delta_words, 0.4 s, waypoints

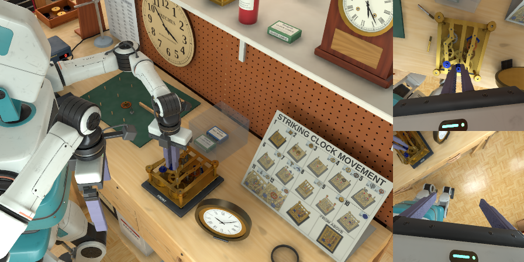R -222 788 582, 0 100 0, 10 0 -100, 128. L -94 1059 922, -1 100 1, 89 1 -45, 13. Base. Camera 1199, -1 70 71, 100 1 0

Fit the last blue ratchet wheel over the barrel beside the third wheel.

R right 0 tipaway 0 L right 14 down 17 near 29 tipright 1 close 7 B500500500
